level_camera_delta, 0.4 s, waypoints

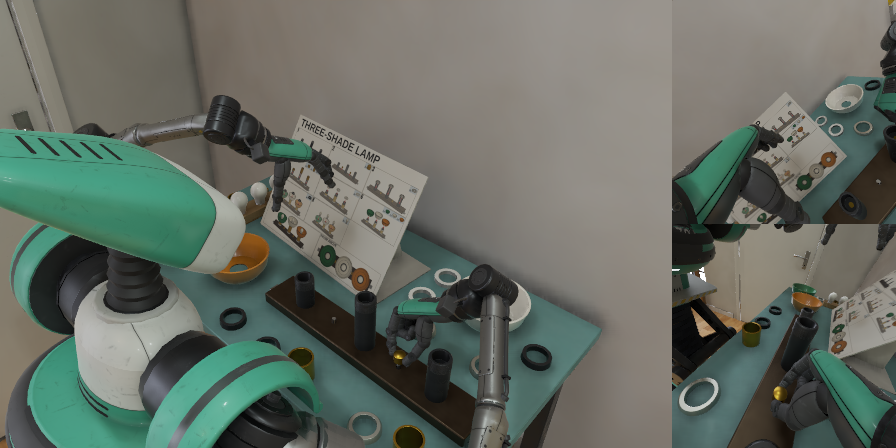R 105 761 683, -28 93 -25, -71 -2 71, 8, tips 16 30 124, 15 62 125, 7 44 66, -10 42 59, -21 41 53. L -70 551 897, 13 99 8, -86 16 -49, 96, tips 15 12 123, 21 -106 124, 4 -106 125, -13 -107 122, -28 -104 102. Base. Camera 823, -1 57 82, 100 1 0

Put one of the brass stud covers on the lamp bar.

R500517500503501501492t501505499i501495499m500500500r500500500l500500500 L500500500 B500500500
